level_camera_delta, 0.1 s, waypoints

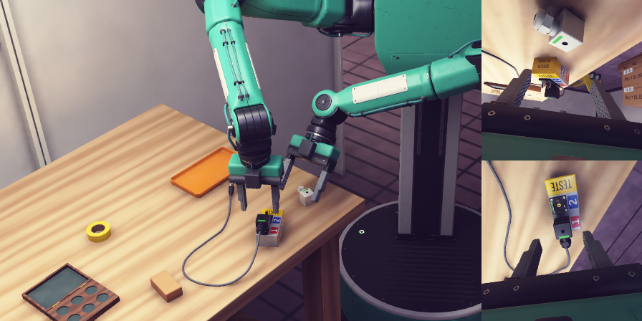R -53 1068 1397, 0 100 0, 98 0 -20, 60. L 35 1111 1498, -43 70 -57, 79 -1 -61, 85. Camera 1175, -5 56 83, 100 9 0

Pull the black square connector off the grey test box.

R500500500500500500490 L500500500
